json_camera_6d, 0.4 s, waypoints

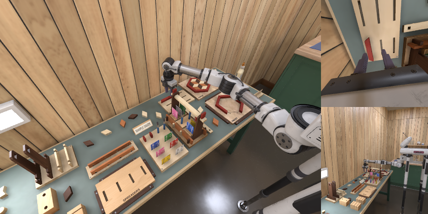R 61 -101 1081, 6 69 72, 62 53 -57, 40. Base. Camera 809, -4 -69 -72
{"arm": {"position": [0.061, -0.101, 1.081], "rotation": [0.779, -0.481, 0.403, 0.625, 0.534, -0.569], "gripper": 0.040}, "base": [0.000, 0.000, 0.000]}

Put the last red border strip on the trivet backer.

{"arm": {"position": [0.038, -0.090, 1.103], "rotation": [0.821, -0.434, 0.371, 0.570, 0.577, -0.586], "gripper": 0.040}, "base": [0.000, 0.000, 0.000]}
